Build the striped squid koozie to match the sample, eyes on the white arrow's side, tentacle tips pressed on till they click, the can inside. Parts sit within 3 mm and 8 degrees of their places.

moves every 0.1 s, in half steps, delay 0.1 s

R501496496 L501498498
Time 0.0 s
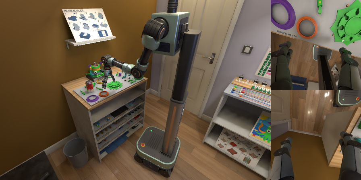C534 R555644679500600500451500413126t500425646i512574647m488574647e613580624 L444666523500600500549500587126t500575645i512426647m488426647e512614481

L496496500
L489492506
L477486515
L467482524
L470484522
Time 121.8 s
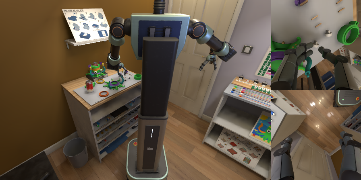C534 R689644553500600500400500507126t500425646i512574647m488574647e664580474 L477676593530595505594469516014t500516646i512485647m488485647e461612512

B499512442
B499510453
B499507467
B500504482
hold
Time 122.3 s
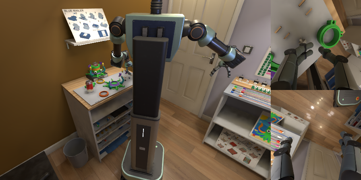C534 R698644524500600500403500524126t500425646i512574647m488574647e660581454 L497676601531595500595469499014t500516646i512485647m488485647e466612523

hold
hold
hold
hold
L499498497
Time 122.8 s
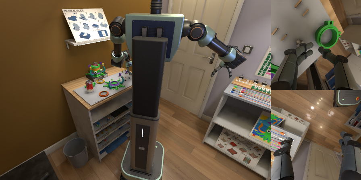C534 R699644524500600500403500525126t500425646i512574647m488574647e660581454 L497676601531595500595469499014t500516646i512485647m488485647e466612523

L504500500499494502500t500509500i500491500m500492500
L512500503500486504500t500517500i500483500m500484500
L522502504500470511500t500524500i500476500m500476500
L528504505498456516500t500527500i500473500m500473500
L535504505495440519500t500528499i500472499m500472499
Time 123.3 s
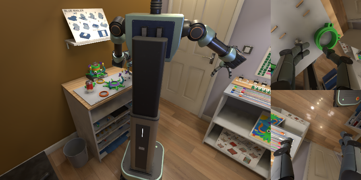C534 R698644524500600500403500525126t500425646i512574647m488574647e660581454 L501677602525597504596475515050t500534646i512467647m488467647e472613522

L538504508491430522500t500522499i500477499m500477499
L538504508489432522500
L533504509489440517500t500506500
L525506508490452513500
L521506506492464510500
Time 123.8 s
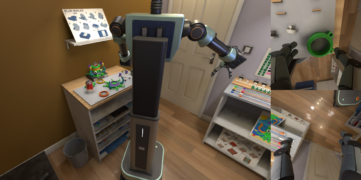C534 R699645524500600500403500525126t500425646i512574647m488574647e660581454 L510679605504600503573494568103t500560645i512441647m488441646e488610527

L516506502493478506500
L511506500497488503500
hold
hold
hold
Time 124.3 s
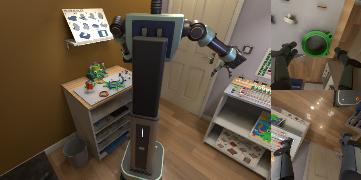C534 R698644524500600500403500524126t500425646i512574647m488574647e660580454 L513680606500600500562500578103t500561646i512440647m488440646e491607531

hold
L497510501
L497520503
L496528500
L496532499
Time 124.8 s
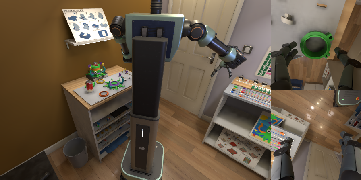C534 R698644524500600500403500525126t500425646i512574647m488574647e660581454 L513684606500600500562500578104t500561646i512440647m488440646e491606532

L496526499
L498512499
L497504497
hold
hold
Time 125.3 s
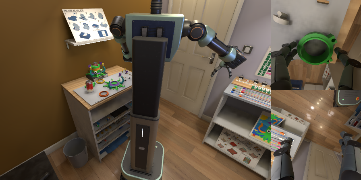C534 R698644524500600500403500524126t500425646i512574647m488574647e660580454 L513689606500600500562500578104t500561646i512440647m488440646e491605534

hold
Lt500493500i500505500m500506500
hold
Li500505500
L498498499t500498500i500505500m500506500
Li500505500m500506500
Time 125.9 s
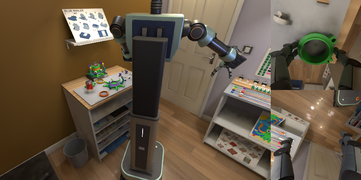C534 R698644524500600500403500525126t500425646i512574647m488574647e660581454 L513689606500600500562500578091t500554646i512446646m488447646e491605534

Lt500499500i500505500m500506500
Lt500498500i500505500m500500501
Lt500501500i500506500m500499500
Lt500499500i500502500m500503500
Lt500493500i500506500m500508500
Lt500486500i500509500m500511500
Lt500485500i500511500m500511500
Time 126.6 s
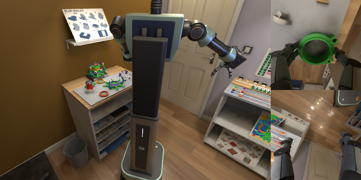C534 R698644524500600500403500525126t500425646i512574647m488574647e660581454 L513689607500600500562500578085t500553645i512451646m488451647e491605534

Lt500484500i500512500m500513500
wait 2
Lt500484500
hold
L499494497
L497488497
L497472497
L496448499
L494422498501504498500
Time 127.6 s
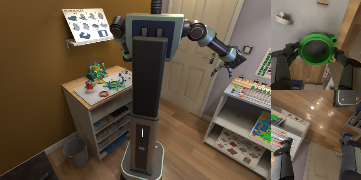C534 R698644524500600500403500525126t500425646i512574647m488574647e660580454 L513684606500600500562500578085t500553645i512452646m488451647e491606532

L488400491501512498500
L468402479500526500500
L440426461499542502500
L415454447499556502500
L403480440498568499500
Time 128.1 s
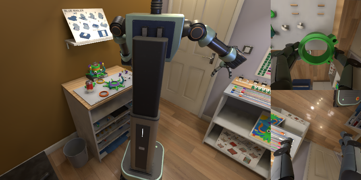C534 R699645524500600500403500524126t500425646i512574647m488574647e660580454 L505662601500600501579499561085t500553645i512452646m488451647e482613521

L398496436498576499500
L399500439500578500500
L401500440499578502500
L404500438497578501500
L403500436497578501500
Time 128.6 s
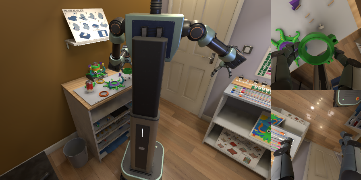C534 R698644524500600500403500525126t500425646i512574647m488574647e660581454 L478661584500600501600500493085t500553645i512452646m488451647e453615506

L402500438500574500500
L402508438500568500500
L409522442500556500500
L430540455500540500500
L455558472500524500500
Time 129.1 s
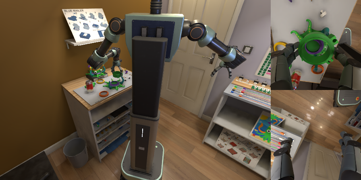C534 R698644523500600500403500525126t500425646i512574647m488574647e660581454 L453665567499600501577501436085t500553645i512452646m488451647e421599493

L478560485500510500500
L492548493
L497532497500500500500
L499520497
L497510497
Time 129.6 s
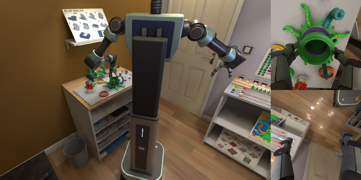C534 R698644524500600500403500525126t500425646i512574647m488574647e660581454 L449678565500600500572501430085t500553645i512452646m488451647e425603490

hold
L498498499
hold
hold
hold
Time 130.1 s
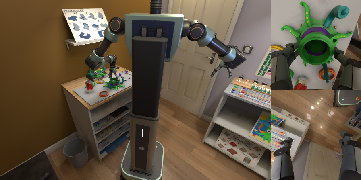C534 R698644524500600500403500524126t500425646i512574647m488574647e660581454 L448679565499600501572501430085t500553645i512452646m488451647e426603490

hold
L501498498
hold
hold
hold
L501502498
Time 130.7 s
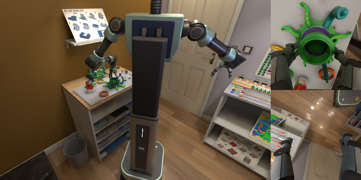C534 R698644524500600500403500525126t500425646i512574647m488574647e660581454 L449679565499600501572501430085t500553645i512452646m488451647e426603490

L501504498498500499500
L501504498
L499504497
L499504497
L499504497
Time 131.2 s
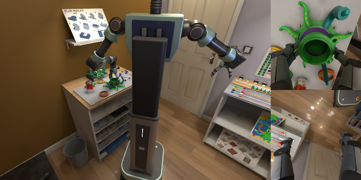C534 R698644524500600500403500525126t500425646i512574647m488574647e660581454 L449680565500600500572500431085t500553645i512452646m488451647e427604490

L498504499
L498504499
L499502497
L499500497
L499500497
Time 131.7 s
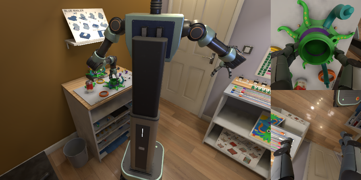C534 R698644524500600500403500525126t500425646i512574647m488574647e660581454 L449682565500600500572500430085t500553645i512452646m488451647e428605490

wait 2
Lt500488500i500509500m500509500
Lt500496500i500503500m500503500
Lt500501500i500499500m500499500
Lt500502500i500498500m500498500
Lt500503500i500497500m500497500
Lt500504500i500496500m500496500
Lt500504500i500493500m500494500
Lt500502500i500495500
hold
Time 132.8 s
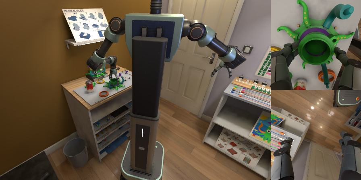C534 R698644524500600500403500525126t500425646i512574647m488574647e660581454 L449682565500600500572500430098t500559645i512444647m488444647e428605490

Lt500499500
L498498499
L498492499
L499486497
L499476497
L499468497
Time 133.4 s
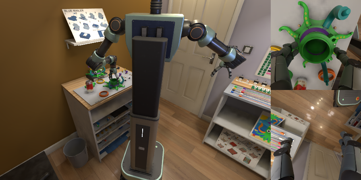C534 R698644524500600500403500525126t500425646i512574647m488574647e660581454 L449679565500600500572500430097t500558645i512444646m488443647e426603490

L498472499
L498480499
L498490499
hold
hold
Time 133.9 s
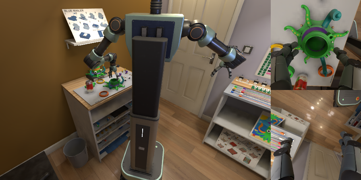C534 R698644524500600500403500525126t500425646i512574647m488574647e660581454 L449674565500600500572500430097t500558645i512444646m488443647e423601491

L501486498t500491500i500509500m500508500
L504472501500498500500t500487500i500512500m500512500
L513458510499492502500i500512500m500512500
L528452522499480502500t500493500i500512500m500512500
L546458535496458505500i500512500m500512500
